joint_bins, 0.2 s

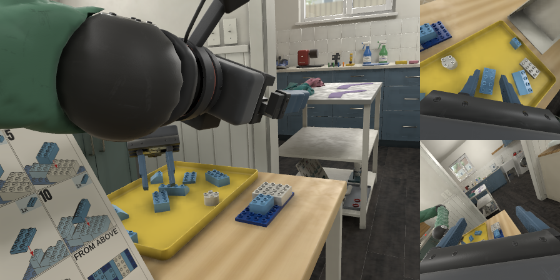R joints 83 68 -98 99 4 35 -86, 827 -321 276, 40 91 -12, 85 -41 -33, 110. L joints 69 36 -97 121 -133 46 28, 607 -84 58, 24 -60 -77, -93 -37 0, 44. Torso joints 721. Base. Camera 851 -747 314, -18 95 -24, 98 17 -7

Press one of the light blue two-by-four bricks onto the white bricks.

128 128 128 128 128 128 128 255 127 128 128 128 127 128 128 103 128 128 128 128
